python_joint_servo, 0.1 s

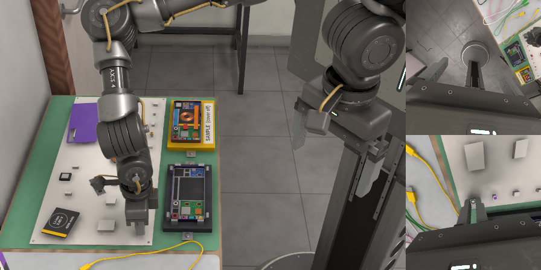R joints 78 29 -118 92 -57 -12 8, 484 -245 24, 1 0 -100, -58 -82 0, 12. L joints 129 21 -93 129 -74 35 -157, 368 121 445, 0 0 -100, 0 -100 0, 110. Torso joints 865. Base. Camera 840 398 957, -48 -57 -67, -77 63 1
right.servo_j([1.357, 0.511, -2.054, 1.612, -0.988, -0.214, 0.132])
right.gripper.move(0.012)
left.servo_j([2.246, 0.367, -1.622, 2.260, -1.290, 0.603, -2.747])
left.gripper.move(0.110)
torso.move(0.865)
base.move(0.000, 0.000, 0.000)

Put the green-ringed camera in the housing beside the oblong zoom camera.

right.servo_j([1.362, 0.514, -2.053, 1.620, -0.992, -0.214, 0.136])
right.gripper.move(0.010)
